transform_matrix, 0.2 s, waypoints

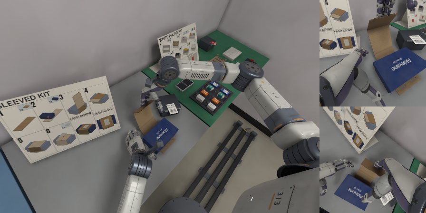R 589 -188 198, -42 18 -89, 91 3 -42, 96, tips 16 -12 123, 21 105 125, 4 105 125, -12 107 122, -28 104 102. L 515 -79 64, -12 -51 -85, -98 21 1, 96, tips 15 36 106, 21 -130 107, 4 -130 108, -13 -131 104, -31 -125 83. Base. Camera 358 177 789, 28 -53 -80, -77 -62 15
right matrix: 0.044 0.908 -0.416 0.589 0.984 0.034 0.177 -0.188 0.175 -0.417 -0.892 0.198; gripper: 0.096; thumb: 0.016 -0.012 0.123; index: 0.021 0.105 0.125; middle: 0.004 0.105 0.125; ring: -0.012 0.107 0.122; little: -0.028 0.104 0.102
left matrix: -0.175 -0.978 -0.116 0.515 -0.836 0.209 -0.507 -0.079 0.520 0.009 -0.854 0.064; gripper: 0.096; thumb: 0.015 0.036 0.106; index: 0.021 -0.130 0.107; middle: 0.004 -0.130 0.108; ring: -0.013 -0.131 0.104; little: -0.031 -0.125 0.083
base: 0.000 0.000 0.000

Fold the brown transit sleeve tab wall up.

right matrix: 0.044 0.911 -0.411 0.631 0.984 0.031 0.173 -0.190 0.170 -0.412 -0.895 0.174; thumb: 0.016 -0.013 0.123; index: 0.021 0.106 0.124; middle: 0.003 0.105 0.126; little: -0.029 0.104 0.103
left matrix: -0.173 -0.980 -0.101 0.516 -0.837 0.201 -0.509 -0.079 0.519 -0.003 -0.855 0.063; thumb: 0.015 0.037 0.106; ring: -0.013 -0.130 0.104; little: -0.031 -0.126 0.083
